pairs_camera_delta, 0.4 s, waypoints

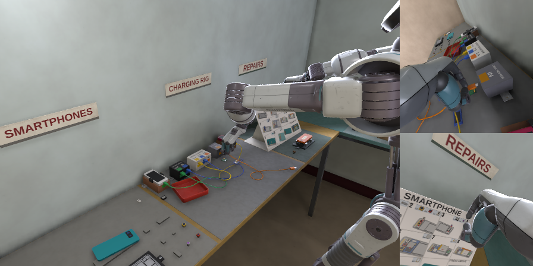R 568 -247 1756, -17 78 61, -47 -60 65, 4, tips 24 41 133, 27 76 136, 9 54 93. L 158 121 1547, -8 89 46, 62 -31 72, 0, tips 23 -50 134, 27 -67 136, 9 -55 82. Base. Camera 825, 0 -90 -44

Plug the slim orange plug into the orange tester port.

R: position x=+0 y=+0 z=+0 grip=+1 thumb thumb_x=+0 thumb_y=+0 thumb_z=+0 index index_x=+0 index_y=+0 index_z=+0 middle middle_x=+0 middle_y=+0 middle_z=+0 | L: position x=-6 y=+0 z=+4 rotation rx=+0.5 ry=-2.5 rz=-0.1 grip=+1 thumb thumb_x=+1 thumb_y=-4 thumb_z=-2 index index_x=+1 index_y=+4 index_z=-2 middle middle_x=+0 middle_y=+0 middle_z=+0 | base forward=+0 left=+0 turn_left=+0.0
